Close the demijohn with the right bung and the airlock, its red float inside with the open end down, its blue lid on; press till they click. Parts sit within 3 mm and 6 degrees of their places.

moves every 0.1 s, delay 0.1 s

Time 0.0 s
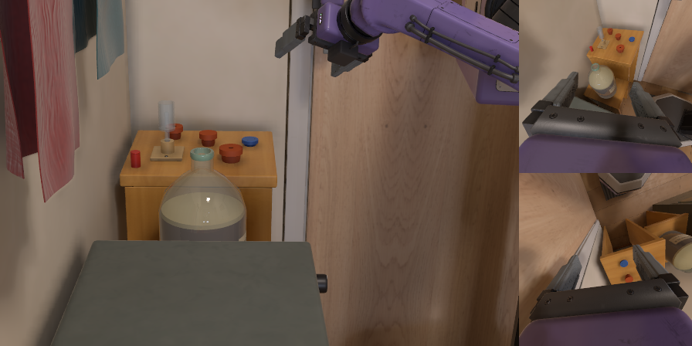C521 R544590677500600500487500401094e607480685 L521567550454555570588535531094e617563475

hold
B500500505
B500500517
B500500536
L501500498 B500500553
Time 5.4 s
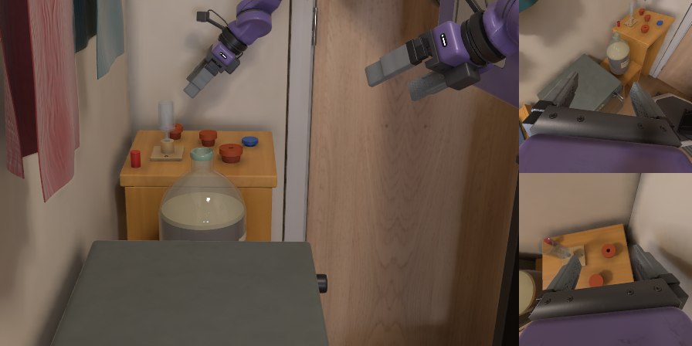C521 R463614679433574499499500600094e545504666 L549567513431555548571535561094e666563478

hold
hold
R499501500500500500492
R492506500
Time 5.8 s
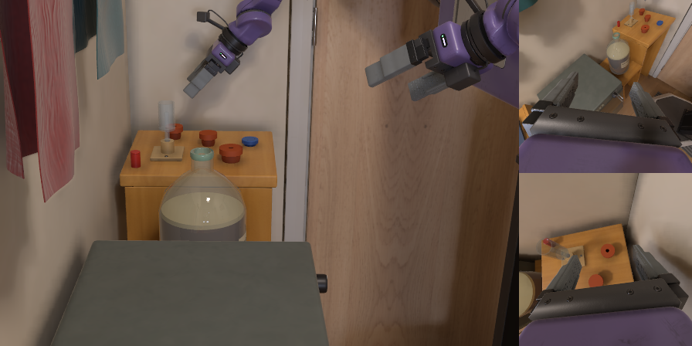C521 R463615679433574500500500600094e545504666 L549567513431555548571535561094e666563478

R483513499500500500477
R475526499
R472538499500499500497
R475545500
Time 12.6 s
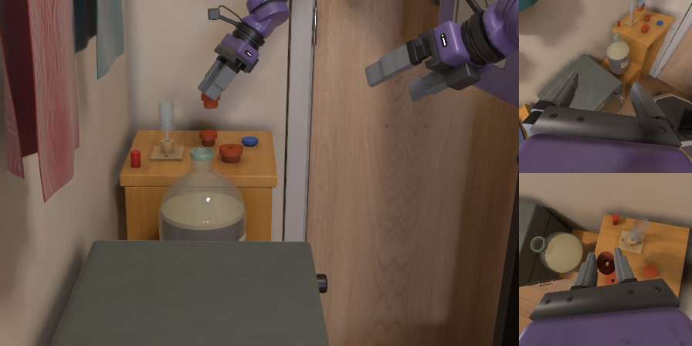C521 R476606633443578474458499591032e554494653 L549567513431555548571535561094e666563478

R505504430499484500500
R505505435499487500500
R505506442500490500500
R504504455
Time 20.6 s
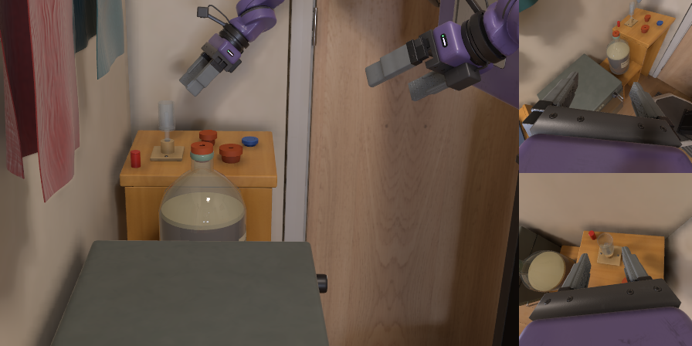C521 R464608652432570478470500595058e548500656 L549567513431555548571535561094e666563478

hold
R500500500
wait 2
R491505497500500500497
R483511494
R473520491
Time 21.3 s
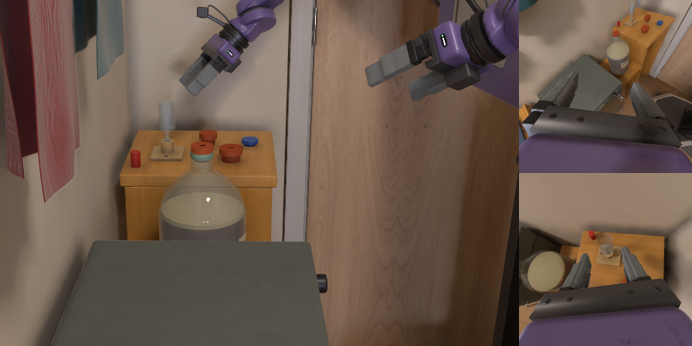C521 R464608652432570478470500595055e548500656 L549567513431555548571535561094e666563478

R470526490501501499493
R473526491
R480520493
R488513495
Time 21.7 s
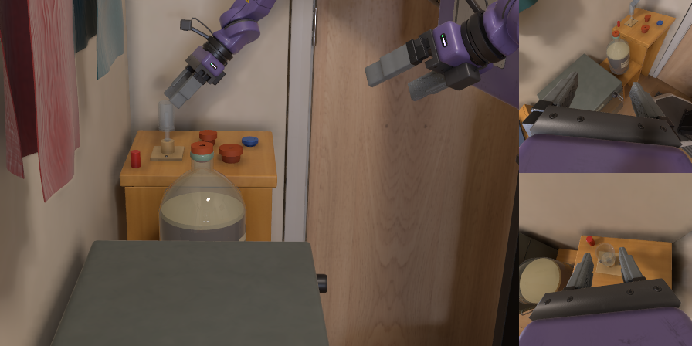C521 R455615649433571479470500595048e541509656 L549567513431555548571535561094e666563478

R493508497
hold
hold
hold
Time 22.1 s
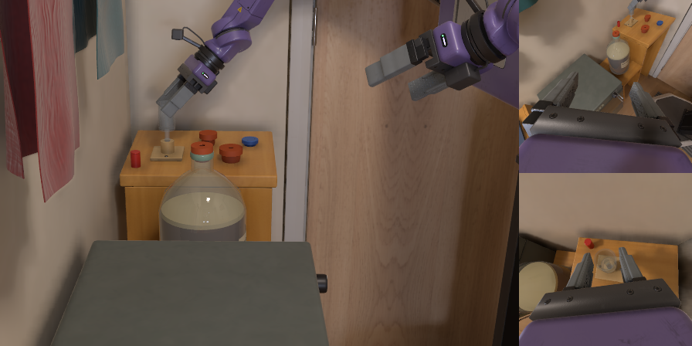C521 R451619648433571479470500596048e539513655 L549567513431555548571535561094e666563478

R500500500500500501460
R500500500500500501460
R500500500500500500460
R500500500500499500490
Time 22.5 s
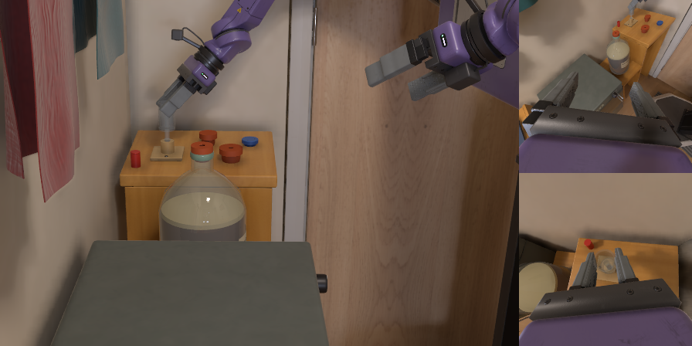C521 R451619648432571479471500596035e539513655 L549567513431555548571535561094e666563478

R500500500500500500490
R500500500500500500490
hold
R500500500
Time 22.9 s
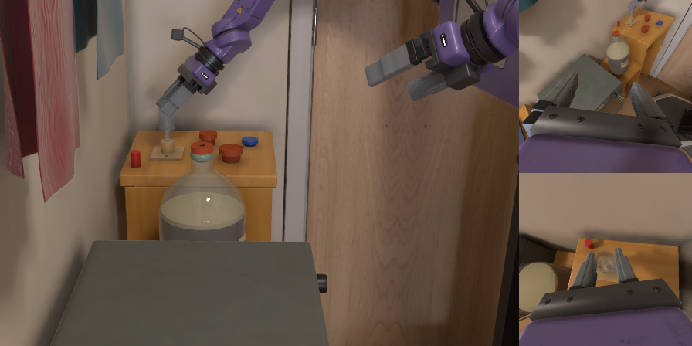C521 R451619648432571479470500596034e539513655 L549567513431555548571535561094e666563478

hold
hold
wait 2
R500491500
R500482500
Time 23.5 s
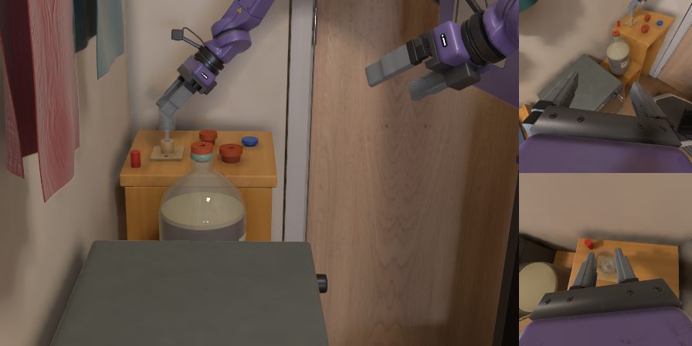C521 R451619648433571479470500596034e539513655 L549567513431555548571535561094e666563478

R500471500
R502465498500499500500
R511460486500497500500
R520458471500494500500
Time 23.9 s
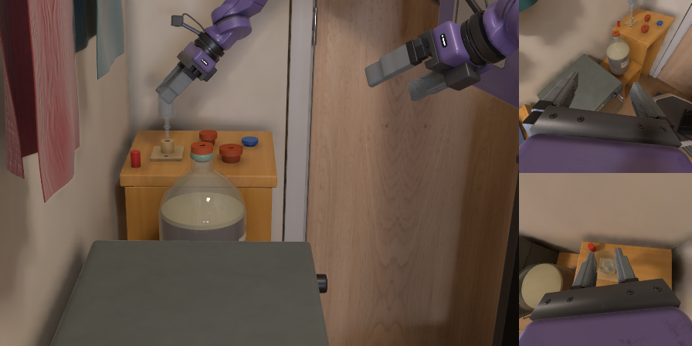C521 R451610648433571479470500595034e542508658 L549567513431555548571535561094e666563478

R531462456500490500500
R537467446500488500500
R541473441500486500500
R543478439500485499500e527478487
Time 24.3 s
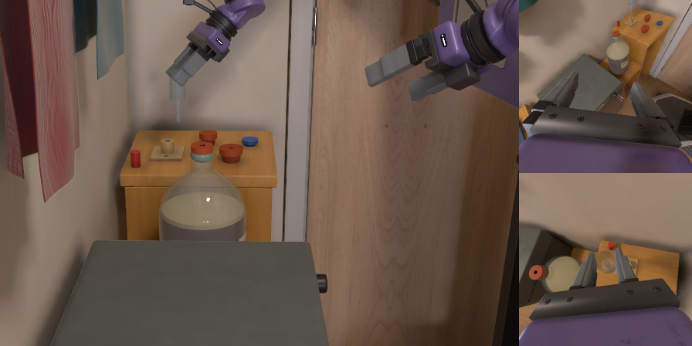C521 R460597634435571472460499592034e551497657 L549567513431555548571535561094e666563478

R544482439500485499500
R544485439499485499500
R543489441499487500500
R539493445499489500500
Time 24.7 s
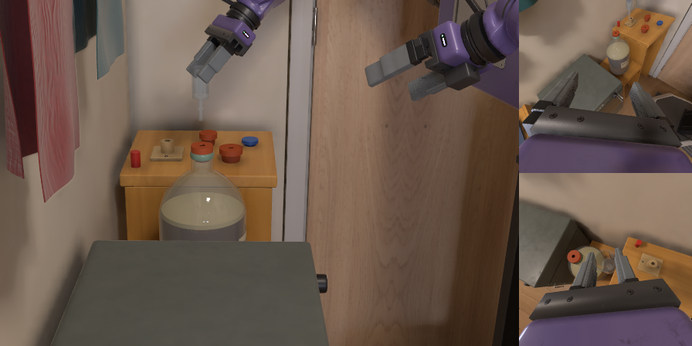C521 R474591614441571462446500584034e560490652 L549567513432555548571535561094e666563478

R532497456500493500500
R522499469
R514501482
R508501490
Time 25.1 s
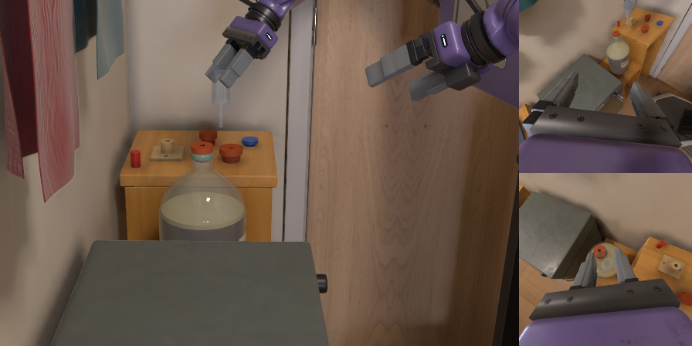C521 R484590599444571457439500580034e566488643 L549567512431555548571535561094e666563478

R504501495
R502501497
R501500498
hold
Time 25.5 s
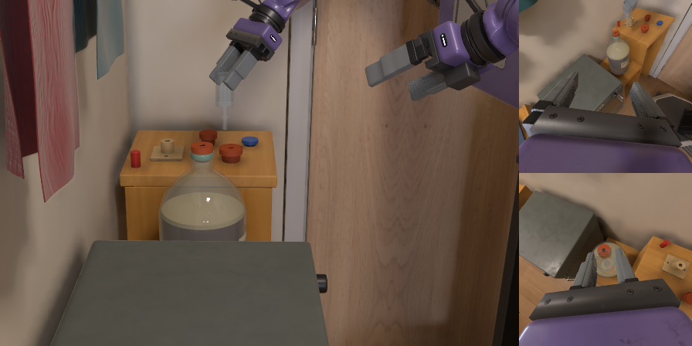C521 R485590597444571457439500580034e568488640 L549567513431555548571535561094e666563478

hold
hold
R492501491
R484501482
R477503474
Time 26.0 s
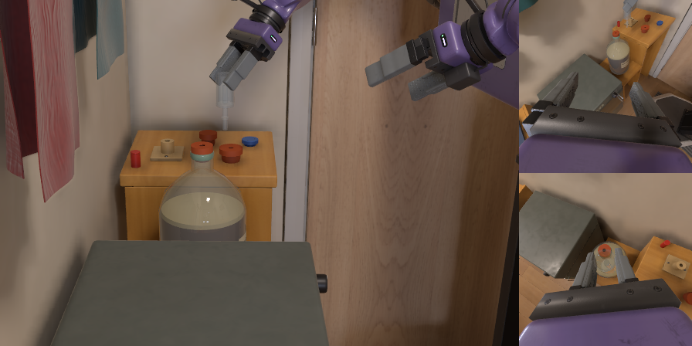C521 R485590597444571457439500580034e568488640 L549567513431555548571535561094e666563478

R476503473
R480505477
R485505483
R491505490
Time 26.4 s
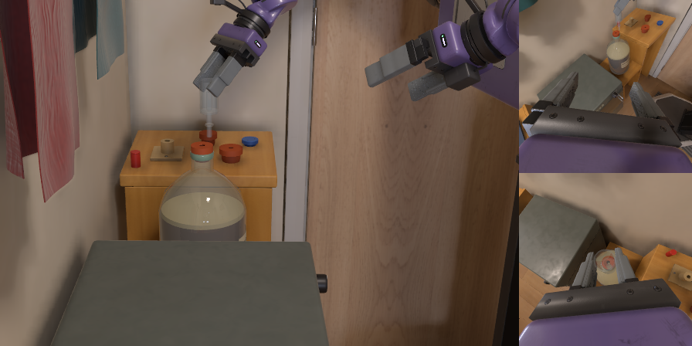C521 R478591589444571457439500580034e561493639 L549567512431555548571535561094e666563478

R495505495
R498507498
R500509499
R500508500
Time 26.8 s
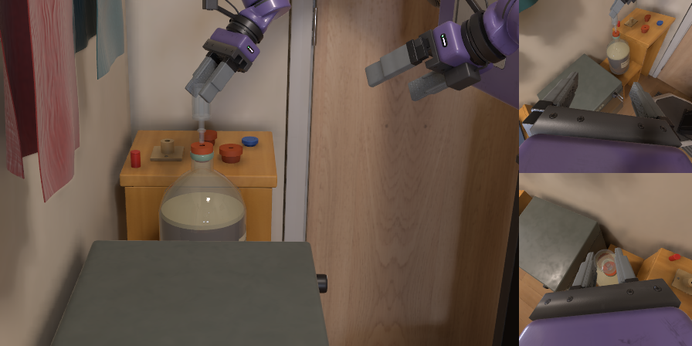C521 R475593586444571457439500580034e558495638 L549567513431555548571535561094e666563478

hold
hold
hold
hold
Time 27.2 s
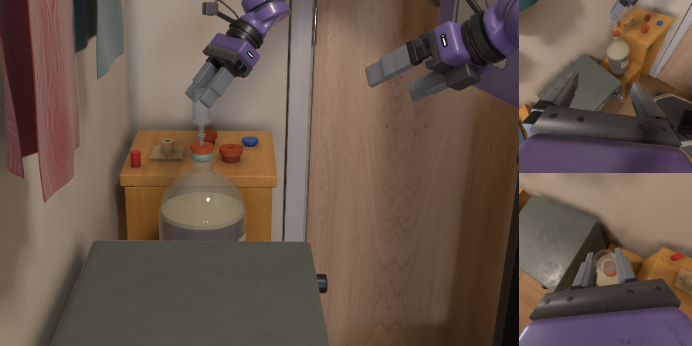C521 R475595585444571457439500580034e558496636 L549567512431555548571535561094e666563478

hold
R500503500
R500507500
R500510500
R500511500
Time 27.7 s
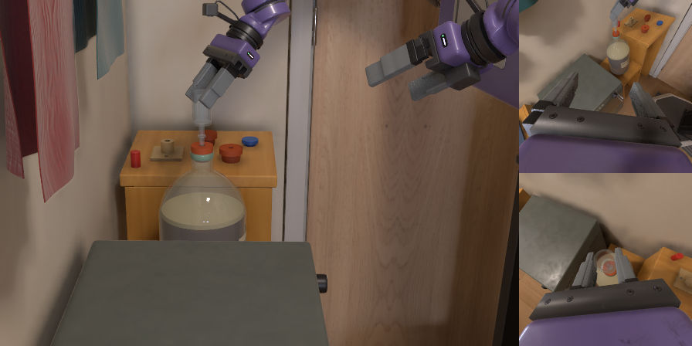C521 R475596585444571457439500579034e558497635 L549567513431555548571535561094e666563478

R500512500501500500500
R500513500501500499500
R500513501
R500515501501500498500
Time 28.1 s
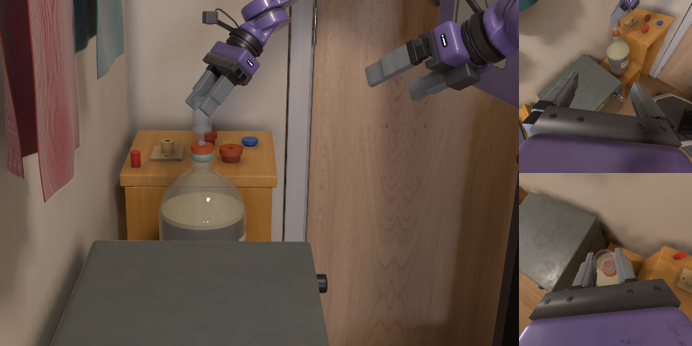C521 R475599585444571457439500580034e558498632 L549567513431555548571535561094e666563478

R500516501
R499517500
hold
hold
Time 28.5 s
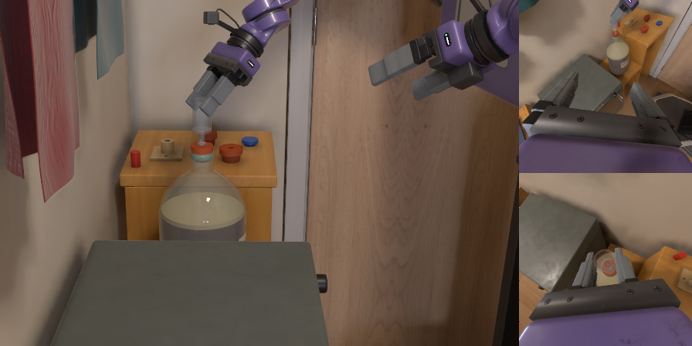C521 R475599585444570457439500579034e557499631 L550567513431555548571536561094e666563478

R500516500502500498500
hold
hold
hold
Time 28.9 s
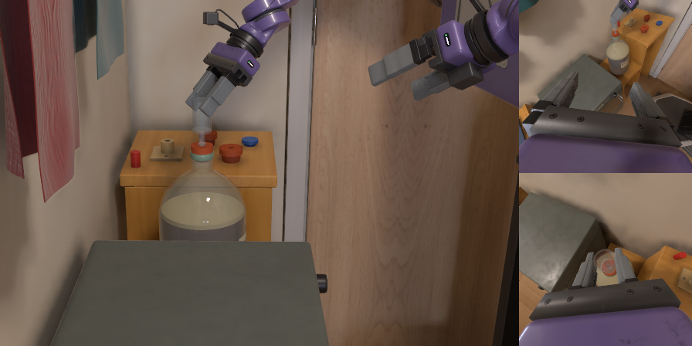C521 R475600585444571457439500580034e557499631 L550567513431555548571536561094e666563478

R500510501501500498500
R500504501501500499500
R500501500
R500498500500500500500
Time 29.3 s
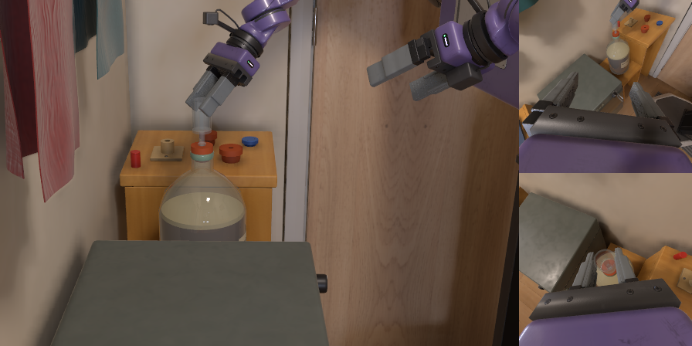C521 R475600585444571457439500580034e557499632 L550567512431555548571535561094e666564478

hold
hold
hold
R500498500500500500519
hold
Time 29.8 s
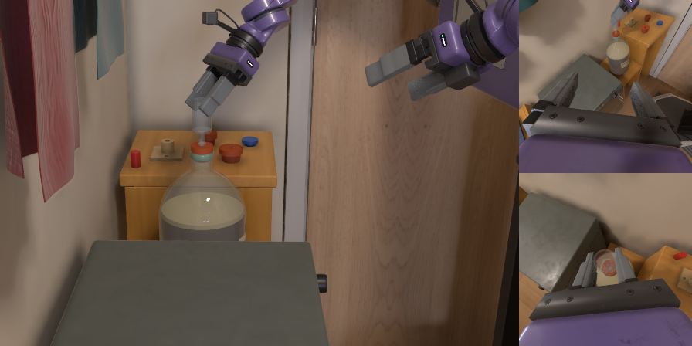C521 R475600585444571457439500580034e558498632 L549567513431555548571535561094e666563478

hold
hold
hold
hold
R502488503
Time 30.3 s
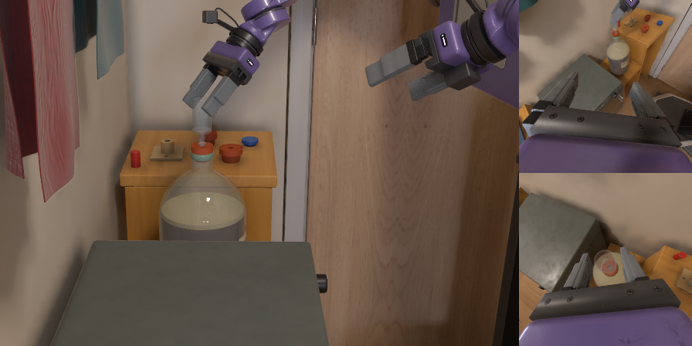C521 R475599585444571457439500580053e558498632 L549567513431555548571535561094e666563478

R503475507
R501460519500501500500
R498458531500502500497
R489473545500505500500
